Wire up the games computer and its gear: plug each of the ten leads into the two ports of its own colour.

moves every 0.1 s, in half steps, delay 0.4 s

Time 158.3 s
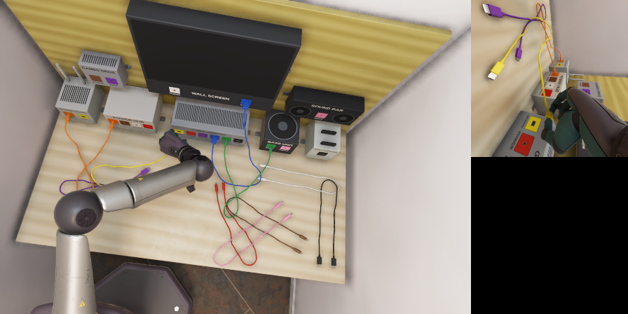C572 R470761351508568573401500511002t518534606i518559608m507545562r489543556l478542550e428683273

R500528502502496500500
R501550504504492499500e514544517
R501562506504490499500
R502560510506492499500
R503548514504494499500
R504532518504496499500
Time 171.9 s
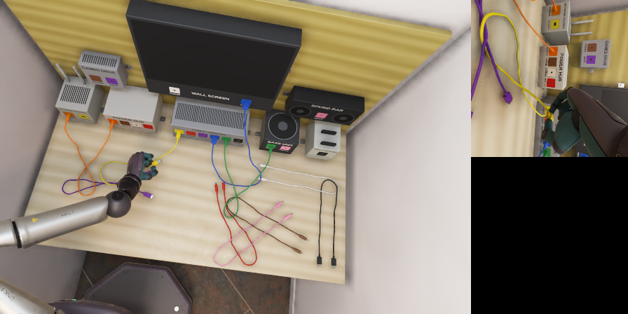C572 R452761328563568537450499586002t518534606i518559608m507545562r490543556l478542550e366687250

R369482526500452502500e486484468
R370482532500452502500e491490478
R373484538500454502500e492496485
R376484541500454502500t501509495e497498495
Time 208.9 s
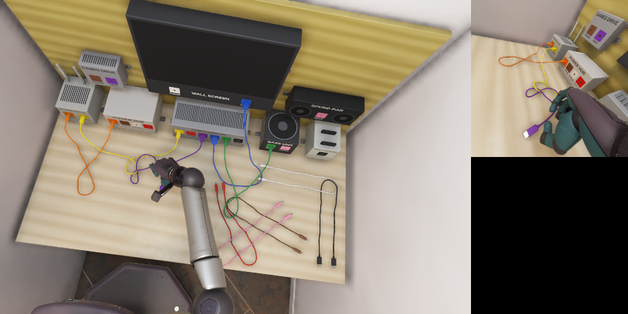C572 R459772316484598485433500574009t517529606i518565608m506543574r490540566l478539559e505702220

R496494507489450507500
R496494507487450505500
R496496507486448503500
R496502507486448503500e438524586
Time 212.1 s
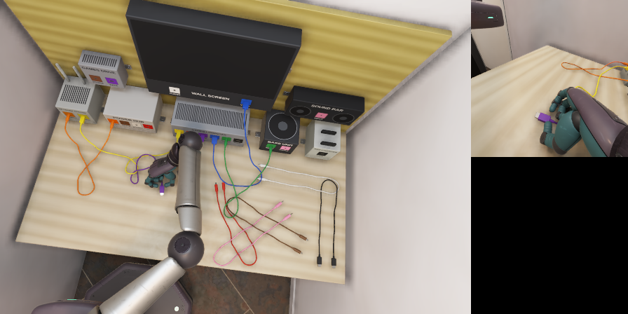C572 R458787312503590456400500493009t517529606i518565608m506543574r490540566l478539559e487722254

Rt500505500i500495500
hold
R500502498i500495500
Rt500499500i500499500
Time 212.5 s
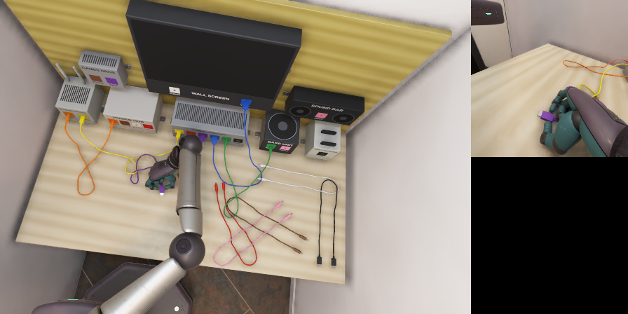C572 R458790311503590456400500493009t517529606i518565608m506543574r490540566l478539559e487723254

Rt500504498i501494497m500500499r500500499l500500499
Rt501511494i502488493m500500497r500500497l501500497
Rt502516491i503484490
Rm500500497r500500497l501501497
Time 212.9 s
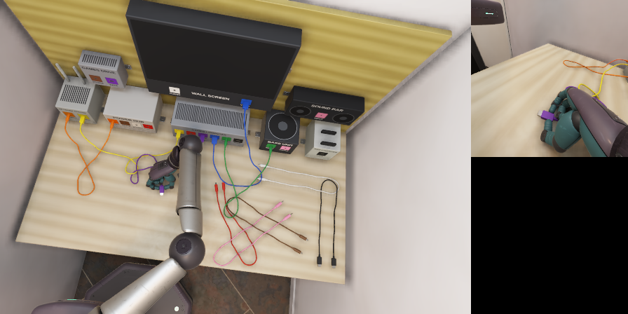C572 R458790311503590456400500493004t518533606i518561608m506543574r490540566l478539559e487723254

Rt502517491i504483490m500500497r500500497l501501497
Rt501515492i501484491m500500497
Rt501517491i502482490m500500497r500500497l500500498
Rm500500497l500500498
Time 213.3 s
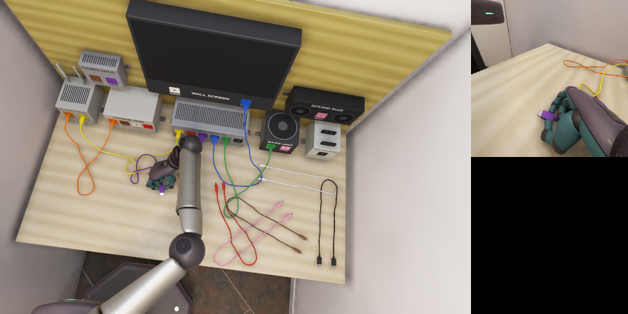C572 R458790311503590456400500493003t518534605i519560607m507543571r490540563l479539557e487724254

Rm500500497r500501497l500500498
Rm500500497l500501498
hold
R500496498m500501498r499501499
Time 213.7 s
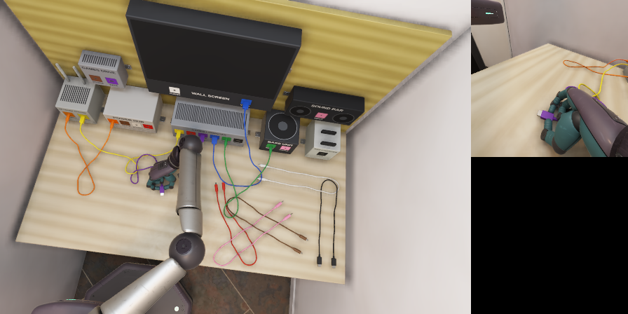C572 R458790311503590456400500493003t518534606i519560608m507543567r490540560l479540554e487724254

R500484498
R500466498m500501499r500501499l500501499
R500446498500502500500t502513493i502486492m500501499r500501499
R500426498500508500500t501508495i501490494r500501498
R500404498500512500500t501507496i498492495r500501499e515454484
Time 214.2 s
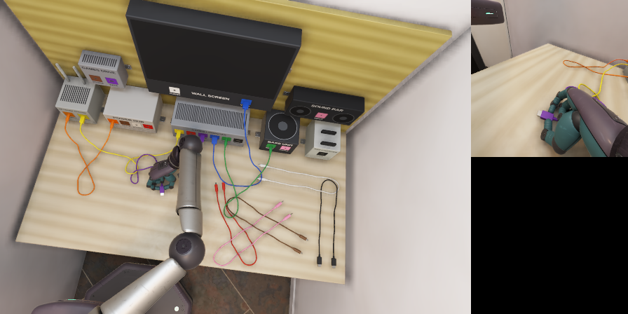C572 R458790311503590456400500493003t518534606i519560608m507544564r490541557l479541552e487724254

R500384498500518500500e519448477
R496370499500522500500
R489372498500528500500
R482382500498536500500t501508496i502491495
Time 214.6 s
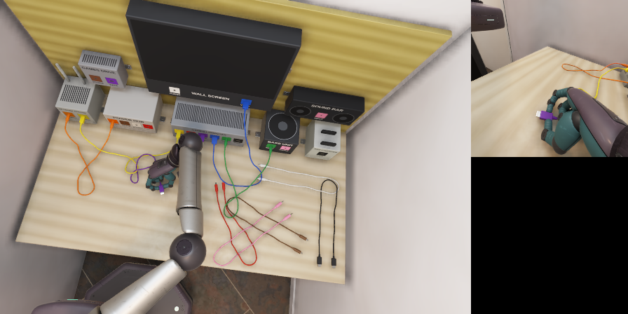C572 R458783311503590456400500494003t518533606i524559608m507545563r490542556l478542551e488720253

R472404502498544500500t501510495i502489494
R464432504498550500500t501512494i503488493
R460456503500552500500t501514493i503486492e527470450
R456472504500552500500t501510495i502490494e527476449
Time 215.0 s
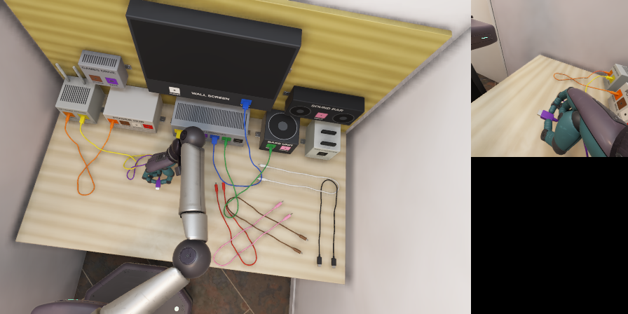C572 R458764311498590456400500505004t518533606i518560608m507545562r490543556l478542551e492710248

R455478502500552502500t501507496i499492495e527478447
R454480505500552502500e523474447
R453480503500552502500t501508496i500491495e519468448
R453482503500552500500t501510495i502489494e515464449
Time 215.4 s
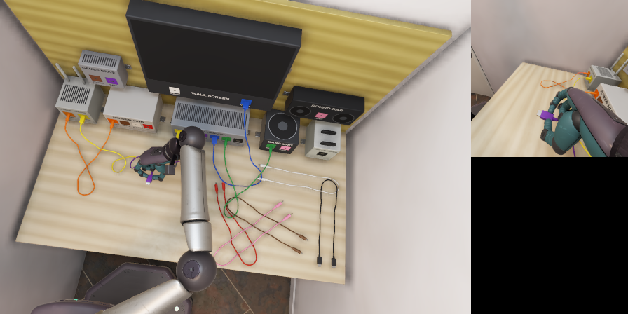C572 R453751312487590457405501530003t518533606i521560608m507545562r490543556l478542551e495702241

R453482503500554500500t500508497i501492496
R453482503500554500500t500508496
R453480503502554500500i500491495
R455480502502552500500i501492495
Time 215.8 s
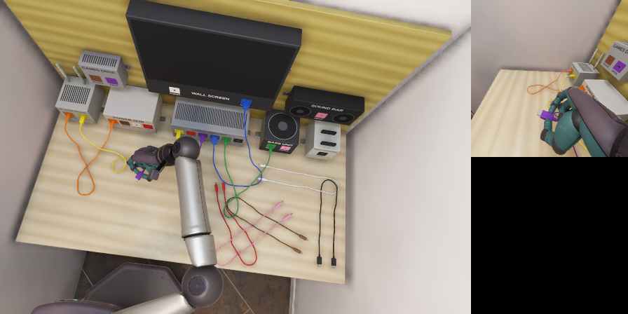C572 R445748313475589463417500556004t519533606i519560608m507545562r490543556l478542551e499698233

R455480502502552500500
R456482504500552502500
R459484508500552502500
R461486511500552502500
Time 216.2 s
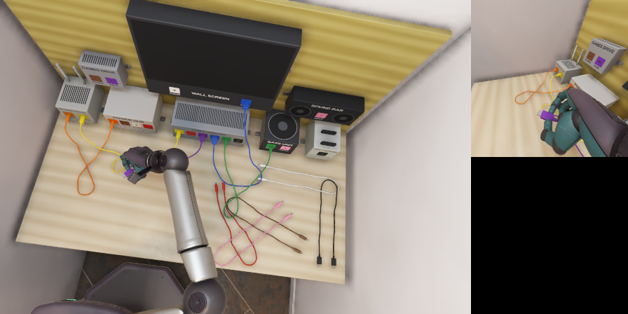C572 R437745314466589471437501577004t518533606i518560608m507545562r490543556l478542551e500690225

R466486514500552500500
R471488517500552500500
R476490520500552500500
R479492525500552500500
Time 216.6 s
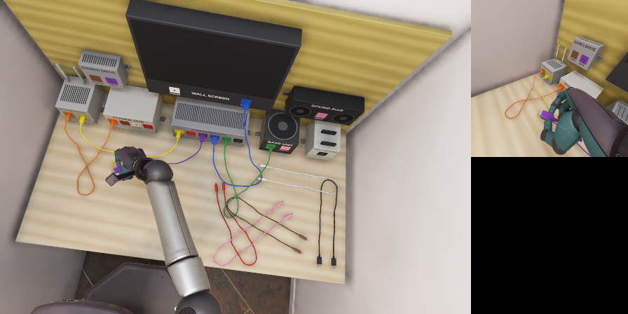C572 R430742316459589482461500592004t518533606i518560608m507545562r490543556l478542551e496678220

R482494529502552500500
R484494530502552500500
R487494532502550500500
R489492531500550500500
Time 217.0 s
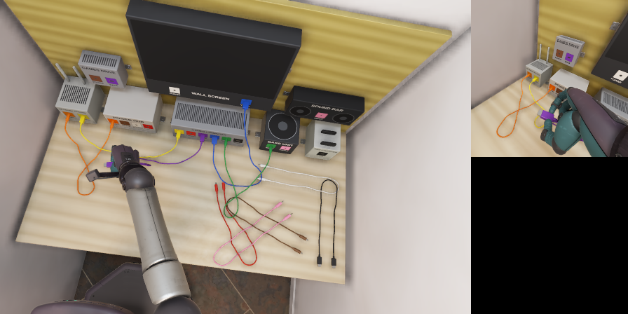C572 R425741319455589494489501599004t518533606i518560608m507545562r490543556l478542551e485662219

R489492531500550500500i502491495
R488492529501548498500e346456519
R490490529501546498500t500510495i502489494
R492490527502544500500t501512494i502488493
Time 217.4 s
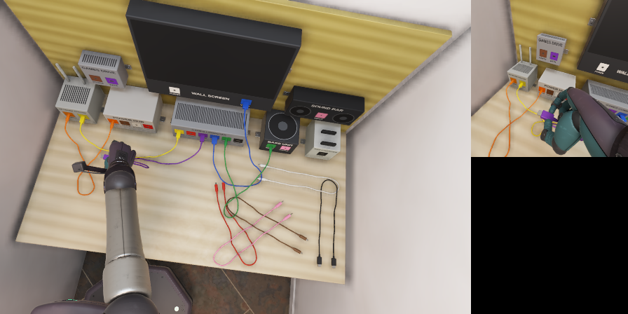C572 R422741324455589507518501598004t518533606i518560608m507545562r490543556l478542551e466648222

R492490528502544500500t501515492i503486491e375490517
R490492529500546500500t501517491i503484490e379500518
R489492531500548500500t502518490i504483489e381508519
R487494532500550500500e384516521
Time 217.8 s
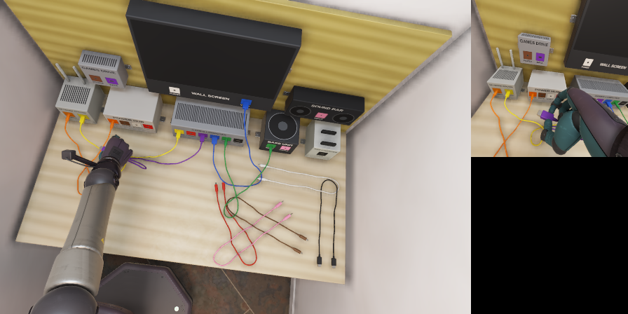C572 R420740330459589518543501590004t518533606i518560608m507545562r490543556l478542551e442640225

R485492534502552500500t502517490e394520521
R485492534501552498500e407524524
R485492534501552498500t501516491i503485491e422528526
R487494534501552498500t501513493i503487493
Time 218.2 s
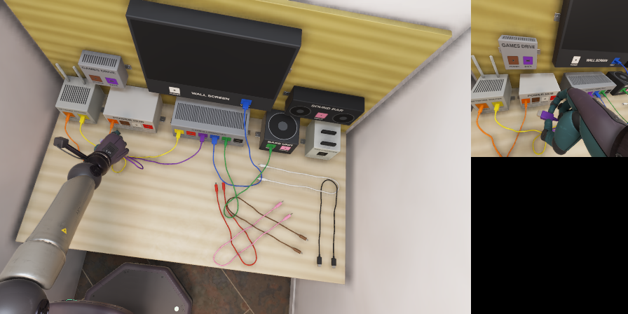C572 R419739335465589528563501577004t518533606i519560608m507545562r490543556l478542551e423640228

R487494534502552500500t500508495i502491495m500500499r499501499
R487496534502552500500t500507496i500492495
R485494534500552500500
R486496538500552500500m500500501
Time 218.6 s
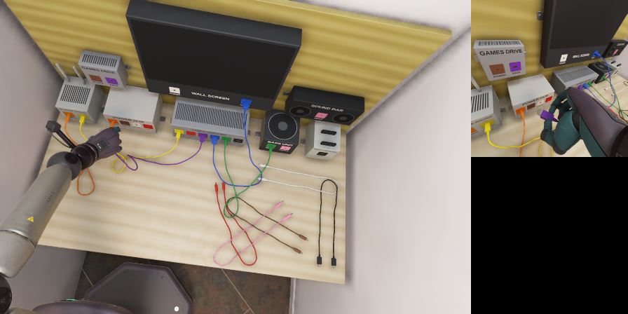C572 R417738341474589537583501556004t519533606i518560608m507545562r490543556l478542551e408643232

R487494542500552500500
R489496552500548500500
R492496563500542500500
R499498574500534500500r500500501
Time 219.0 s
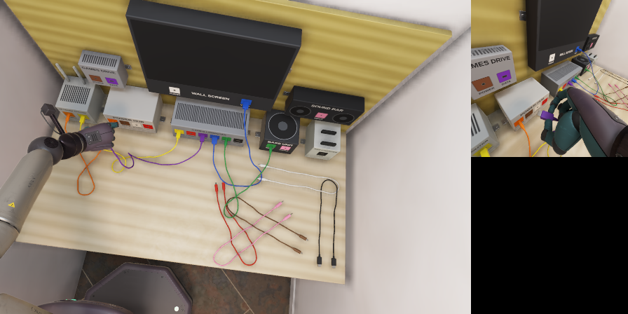C572 R415737347486589543595500531004t518533606i519560608m507545562r490543555l478542550e399649237

R504498579500526500500t501510495i501490494
R507498583500518500500t501512494i501488493
R509498582502512501500t502513493i502486492
R509498574502508501500t502515492i503485491
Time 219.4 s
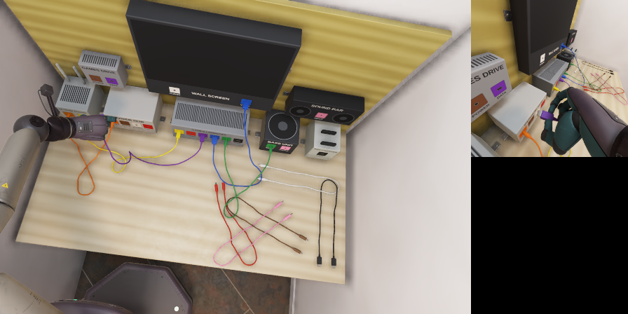C572 R414737356498589545600500504004t518533606i519560608m507545563r489543555l478542550e393658247

R508498562t502517490i503483489
R508498541
hold
Rt501513494i502487493r500500499
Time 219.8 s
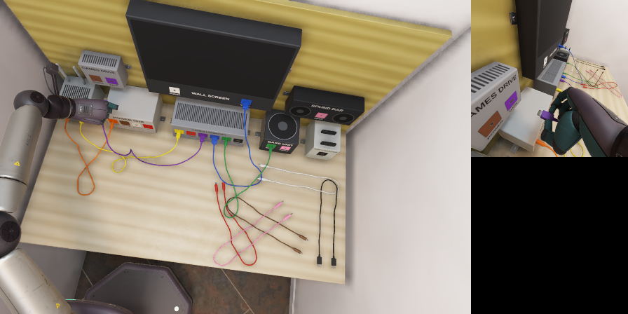C572 R414737369504589545600500491004t518533606i518560608m507545563r490543556l478542551e393672260

Rt500508496i500492495m500500499
hold
hold
hold
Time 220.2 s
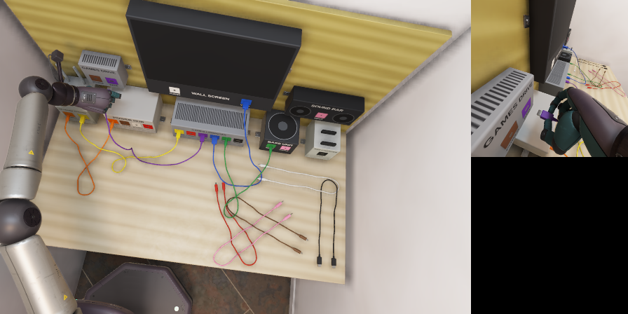C572 R415737377505589545599500489004t519533606i519560608m507545563r490543556l478542551e396682267

hold
R501496498
hold
hold
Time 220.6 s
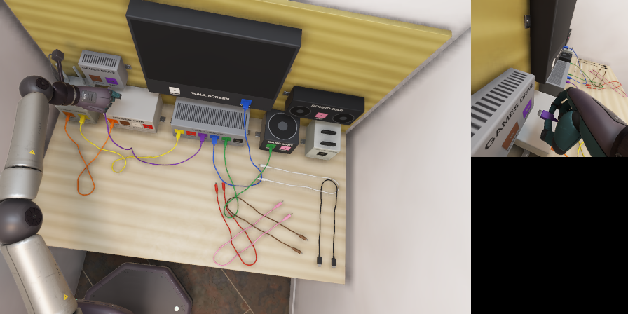C572 R415737378505589545599500489004t518533606i518560608m507545562r490543556l478542550e396682267

R503498497
hold
hold
hold
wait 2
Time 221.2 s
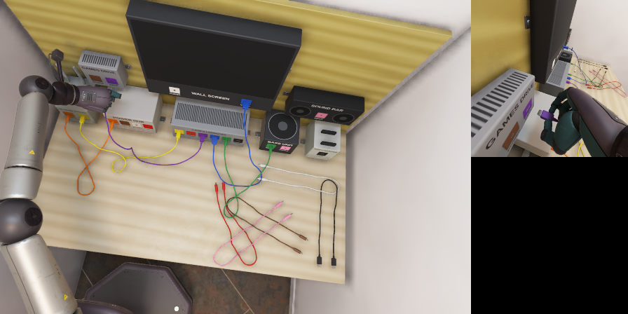C572 R416737378505589545599500489004t518533606i518560608m507545562r490543556l478542550e396682267

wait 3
R503500503503500497500
R503502512505498497500
R504506518509498496500
R505504521509496496500
R505502521
R504500518
R503500512
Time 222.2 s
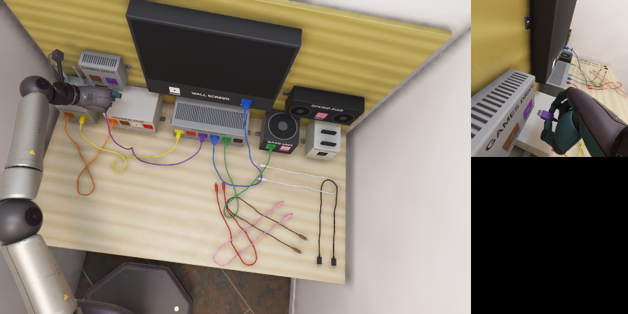C572 R416737378506588546599499489004t518533606i518560608m507545562r490543556l478542550e396683267

hold
hold
hold
R503498497
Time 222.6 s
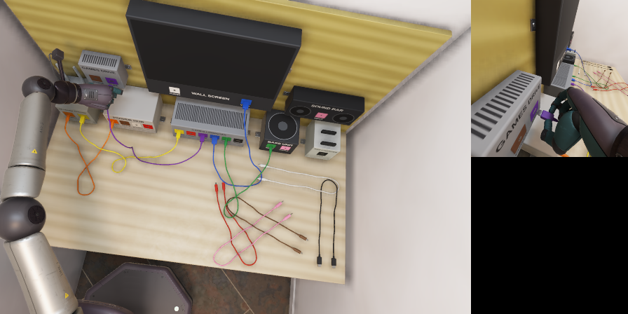C572 R416738382506587550600498491004t518533606i518560608m507545562r490543556l478542550e396686269

hold
hold
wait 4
R502498501502502500500
R502498508
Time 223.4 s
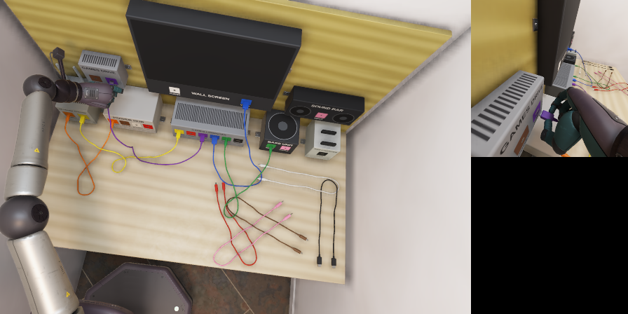C572 R416738383506586550600498491004t518533606i518560608m507545562r490543556l478542550e397687270

R502496510504502501500
R502494508506500501500
R503494503510500500500
R503492503512500499500t500509495i502490495m500500501
R502494501512500499500t500511495i502488494
R502492501510500500500t501513493i503486492
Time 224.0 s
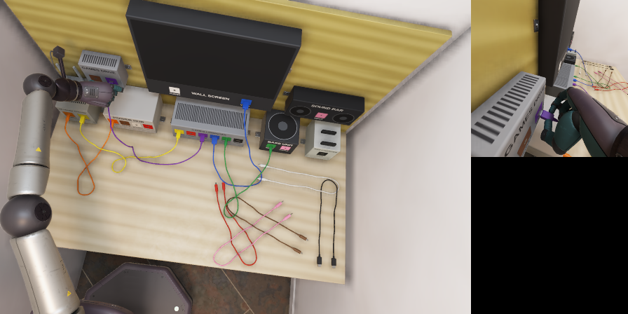C572 R416738385507586551599498490004t518533606i518560608m507545562r490543556l478542550e397689271

Rt502515492i503485491
R500494500t502516491i503483490
Rt502517491i502482489
hold
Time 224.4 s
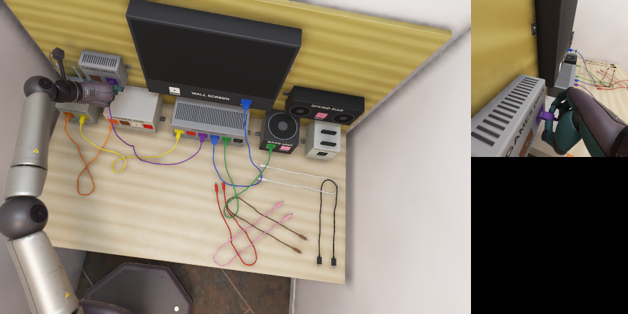C572 R417737385507583556599498490004t517533606i518560608m507545562r490543556l478542550e396688270

Rt503516491
hold
hold
hold
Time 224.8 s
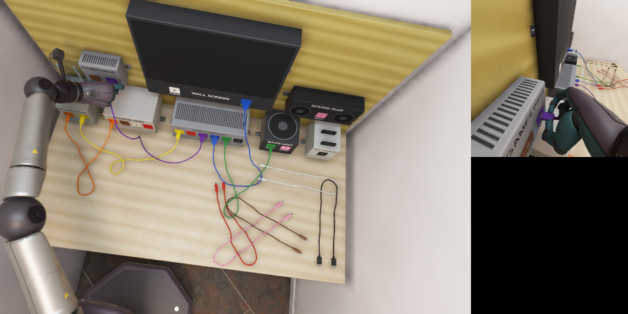C572 R417736386508582557599498489003t516534606i520560608m507545563r490543556l478542550e396687269

hold
hold
hold
Rt502513493i502485491
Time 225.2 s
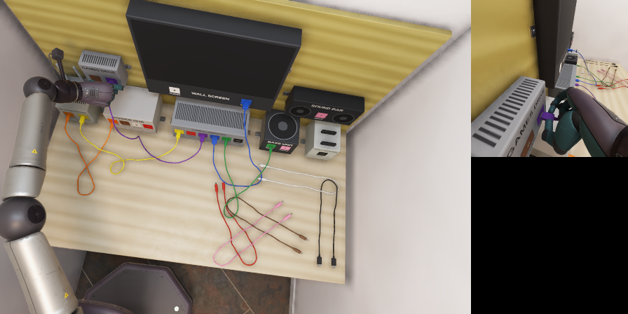C572 R417736386507582557599498490003t517534606i519560609m507545563r490543556l478542550e396687269

Rt501509496i501490494m500500499
hold
R498496500502500500500t502510495i499488492
Rt502509495i502489493
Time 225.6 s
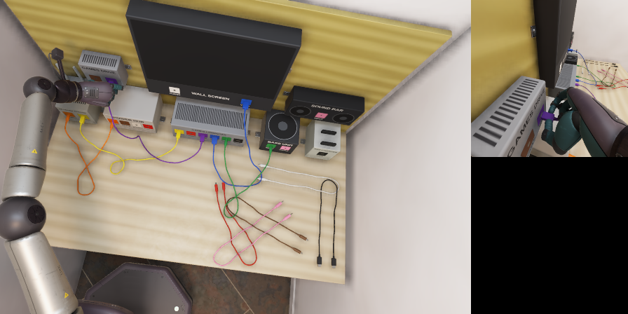C572 R417736386507582557599498490003t517534606i519560609m507545563r490543556l478542550e396687269

R502498500502502500500t501507496i501492495
R502498501502504500500t501509495i501490494m500500501
R502498501t501511494i501488493
R502498501500504502500t502513493i503487492
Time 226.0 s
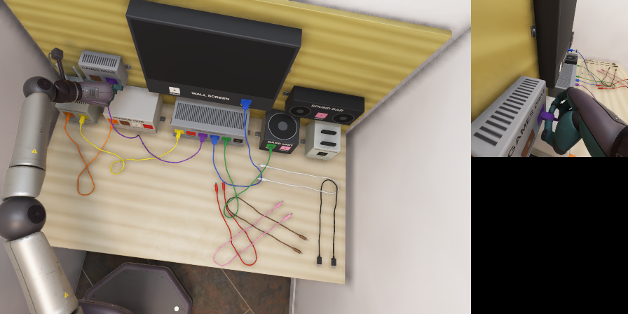C572 R416736386508582557599498489004t518533606i519560608m507545562r490543556l478542550e396687269

R502498501500504502500t502515492i503485491
R502500501500504502500t502517491i503484490
R499498504502504500500i500482489
R499498504502504500500
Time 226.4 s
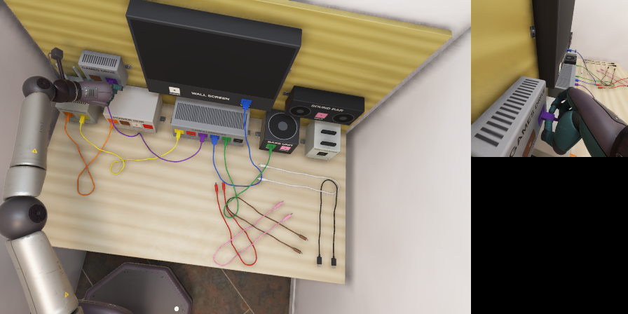C572 R416736386509581558599498488004t518533606i518560608m507545562r490543556l478542550e396688270

R501498504502504500500
R503498503500504500500
R501498504500504500500
R501500506500504500500
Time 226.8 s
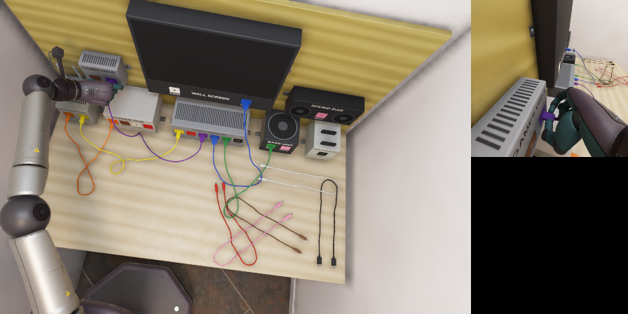C572 R416736387510581558599499485003t517534606i519560608m507545563r490543556l478542550e396690271

R501500506502504501500
R501500506502504501500
R502500508
R500500508502504500500
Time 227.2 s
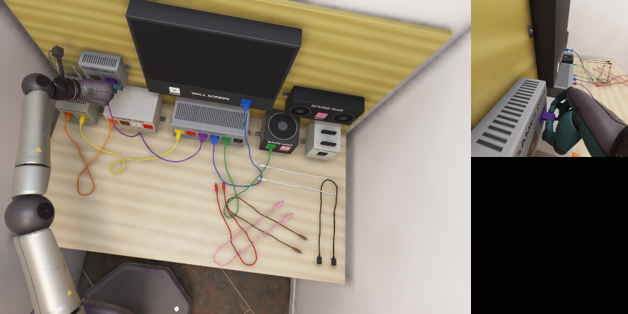C572 R416736387511581558598499483003t516534606i518560609m507545563r490543556l478542550e397693272

R502500508
R502500508
hold
hold
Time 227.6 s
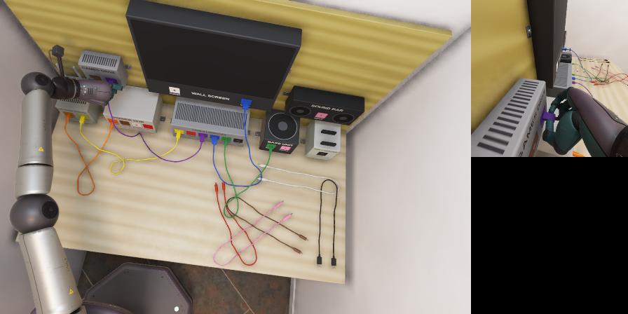C572 R416736387512580558598499480003t515534605i518561609m507545563r490543556l478542550e398697274

hold
Rt505515492i504482489
R501498504t502508497i501491496
R502498500t501500500i501500500
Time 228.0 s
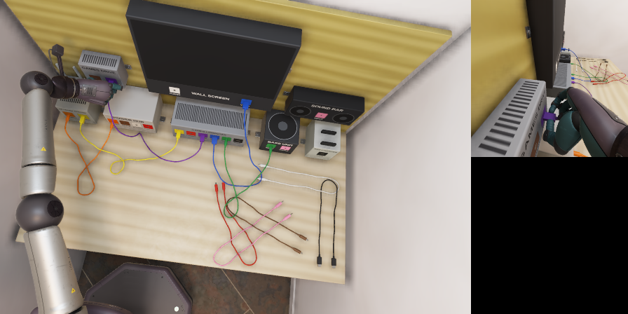C572 R416736387514580558598499478003t514534605i518561609m507545563r490543556l478542550e399700275

Rt500497500i500502500
Rt500495502i500503500
R503498497t500496501
Rt500499500
Rt501500499i500501500m500499502r500499501l500499501
R503498493t502499500m500499506r500499502l501497503
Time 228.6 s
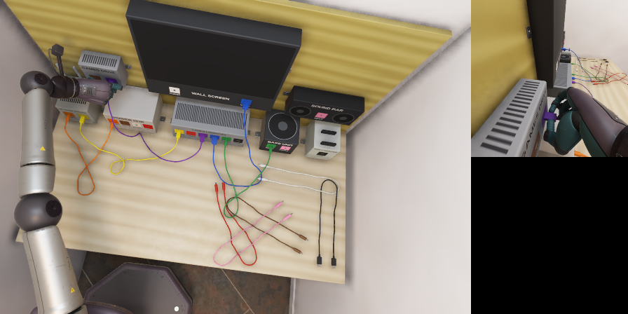C572 R416736388513580559598499479004t514534605i518563609m507545563r490543556l478542550e399699274

Rt503499501m500498507r500498506l500499504
R503496493t502499501i500500499m500499507r500499504l500499503
R501484487m500500505r500497504l501500506
R499472478t501499500m500501504r500499505
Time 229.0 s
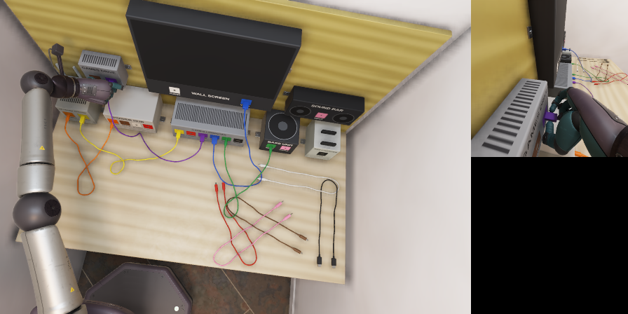C572 R416736388513580558598499479008t514531605i518565609m507545563r490543556l478542551e398698274

R497468460498498500500l501500504
R494468438496498501500r500501503
R493474409494496501500
R489476383492494502500e467364403
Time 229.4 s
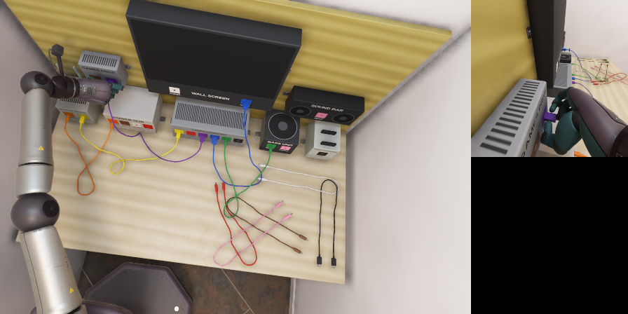C572 R416736387513580558598499479009t517530606i518565608m507543572r490541561l478539555e398697274

R487478363492492502500
R488480353490492502500
R498486351490492502500
R513492353488492503500
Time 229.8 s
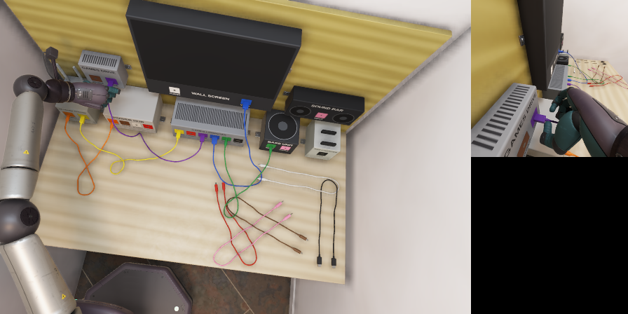C572 R415731380512581557598499480010t517529606i518565608m507544574r490540566l479539559e393682266

R542506363488492501500
R570522377488492501500
R598538401488492501500
R618548423490492502500
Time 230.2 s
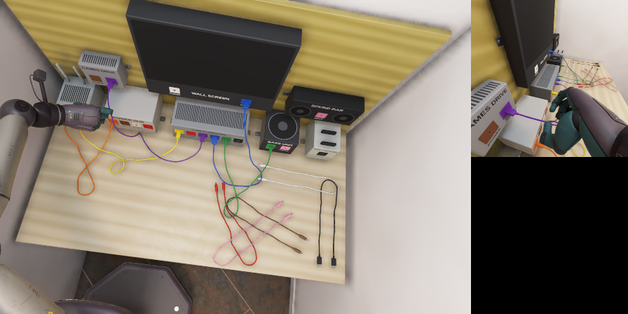C572 R413728358509583555599499485010t518529606i518565608m507544574r490540566l479539559e389661247

R628554439490494502500
R633556446492494502500e544484502
R634556448492494500500e543490510
R634556448492492500500
